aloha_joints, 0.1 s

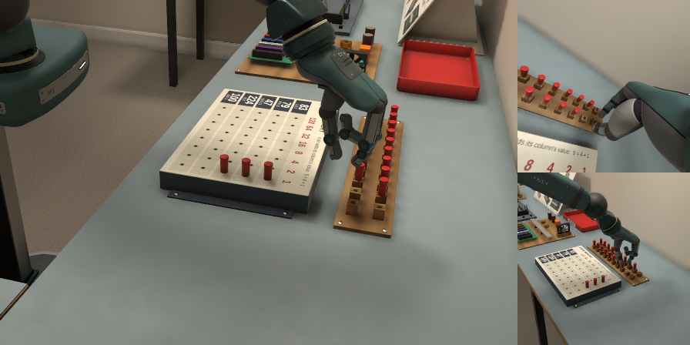R joints 24 32 89 23 0, 658 -246 80, -1 0 -100, 92 -40 -1, 4, tips 15 33 124, 15 61 126, 7 43 69. Torso joints 485. Camera 631 -936 447, -11 86 -51, 99 15 4
[0.413, 0.554, 1.551, 0.400, -0.004, 0.05, 0.015, 0.033, 0.124, 0.015, 0.061, 0.126, 0.007, 0.043, 0.069, 0.485]

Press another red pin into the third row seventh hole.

[0.385, 0.669, 1.398, 0.426, -0.003, 0.05, 0.015, 0.032, 0.124, 0.015, 0.061, 0.126, 0.007, 0.042, 0.072, 0.485]
